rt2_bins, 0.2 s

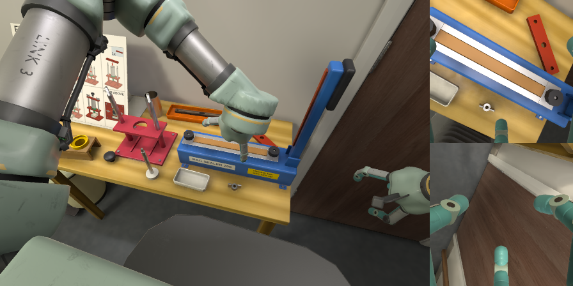R 453 -292 988, 40 13 -91, 91 2 41, 80, tips 0 -48 147, 42 24 147, -42 24 147. L 495 87 1052, 54 18 -82, 77 -48 41, 142, tips 0 82 146, 71 -41 147, -71 -41 147. Base. Head 17 50. Camera 99 21 1476, 61 19 -77, 29 -96 0

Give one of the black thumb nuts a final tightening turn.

1 128 128 128 128 128 128 111 128 128 128 128 128 128 128 128 128 128 128 128 128 128 128 0 128 128 128 128 128 128 128 128 128 128 128 128 128 128
